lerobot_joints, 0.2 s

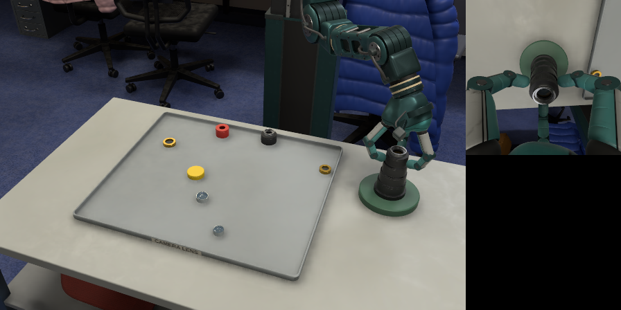R joints -39 26 83 10 -70 165, 462 338 107, 0 0 -100, -58 -81 0, 50, tips 0 -33 138, 29 17 139, -29 17 138. Torso joints 822. Base. Camera 1368 308 755, -75 -28 -60, -34 94 -1
{"j1.pos": -39.4, "j2.pos": 26.2, "j3.pos": 82.8, "j4.pos": 10.3, "j5.pos": -70.1, "j6.pos": 165.0, "grip.pos": 34, "thumb_x.pos": 0.0, "thumb_y.pos": -33.3, "thumb_z.pos": 138.3, "index_x.pos": 29.3, "index_y.pos": 16.9, "index_z.pos": 138.6, "middle_x.pos": -28.6, "middle_y.pos": 16.5, "middle_z.pos": 138.3, "t1.pos": 821.8, "forward.pos": 0.0, "left.pos": 0.0, "turn_left.pos": 0.0}

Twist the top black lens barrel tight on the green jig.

{"j1.pos": -36.0, "j2.pos": 29.3, "j3.pos": 77.5, "j4.pos": 26.6, "j5.pos": -77.1, "j6.pos": 138.1, "grip.pos": 34, "thumb_x.pos": 0.0, "thumb_y.pos": -33.6, "thumb_z.pos": 138.4, "index_x.pos": 29.5, "index_y.pos": 17.3, "index_z.pos": 138.8, "middle_x.pos": -29.2, "middle_y.pos": 16.6, "middle_z.pos": 138.4, "t1.pos": 821.8, "forward.pos": 0.0, "left.pos": 0.0, "turn_left.pos": 0.0}
